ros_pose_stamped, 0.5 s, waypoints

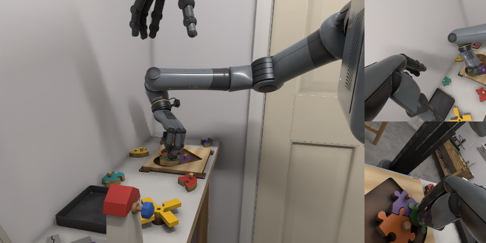R 548 -209 48, 3 19 -98, -88 47 7, 2, tips 17 35 124, 24 55 125, 6 54 125, -13 42 57. L 450 -3 403, 0 0 -100, -96 26 0, 96, tips 17 13 122, 29 -106 123, 6 -107 125, -18 -107 121. Base. Camera 181 509 376, 41 -87 -27, -91 -42 1
right_pose: {position: {x: 0.5482, y: -0.2095, z: 0.0478}, orientation: {x: -0.509, y: 0.856, z: 0.074, w: 0.060}}
right_gripper: {position: 0.0023}
right_thumb: {thumb_x: 0.0172, thumb_y: 0.0354, thumb_z: 0.1236}
right_index: {index_x: 0.0242, index_y: 0.0546, index_z: 0.1247}
right_middle: {middle_x: 0.0056, middle_y: 0.0537, middle_z: 0.1253}
right_ring: {ring_x: -0.0135, ring_y: 0.0423, ring_z: 0.0570}
left_pose: {position: {x: 0.4498, y: -0.0026, z: 0.4026}, orientation: {x: -0.607, y: 0.794, z: -0.001, w: 0.000}}
left_gripper: {position: 0.0960}
left_thumb: {thumb_x: 0.0168, thumb_y: 0.0127, thumb_z: 0.1219}
left_index: {index_x: 0.0291, index_y: -0.1060, index_z: 0.1235}
left_middle: {middle_x: 0.0056, middle_y: -0.1069, middle_z: 0.1246}
left_ring: {ring_x: -0.0180, ring_y: -0.1070, ring_z: 0.1210}
base: {forward: 0.0000, left: 0.0000, turn_left: 0.000}

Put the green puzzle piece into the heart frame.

right_pose: {position: {x: 0.5494, y: -0.2032, z: 0.0409}, orientation: {x: -0.503, y: 0.864, z: 0.026, w: 0.001}}
right_gripper: {position: 0.0000}
right_thumb: {thumb_x: 0.0180, thumb_y: 0.0430, thumb_z: 0.1213}
right_index: {index_x: 0.0242, index_y: 0.0515, index_z: 0.1237}
right_middle: {middle_x: 0.0056, middle_y: 0.0495, middle_z: 0.1230}
right_ring: {ring_x: -0.0136, ring_y: 0.0422, ring_z: 0.0571}
left_pose: {position: {x: 0.4501, y: -0.0023, z: 0.4025}, orientation: {x: -0.607, y: 0.795, z: -0.002, w: 0.000}}
